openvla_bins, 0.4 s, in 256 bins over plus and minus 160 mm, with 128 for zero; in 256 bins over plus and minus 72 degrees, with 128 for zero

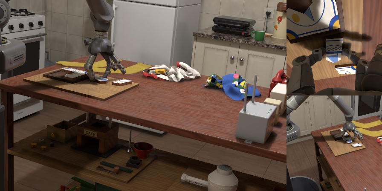R -200 -89 2005, -8 95 30, 69 -17 71, 51, tips 0 -39 176, 30 125 157, 0 36 178, -30 125 157. Camera 560, 8 -95 -30

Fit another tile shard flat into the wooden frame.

128 128 128 128 128 128 55 128 134 127 128 126 129 128 120 127 128 126 129
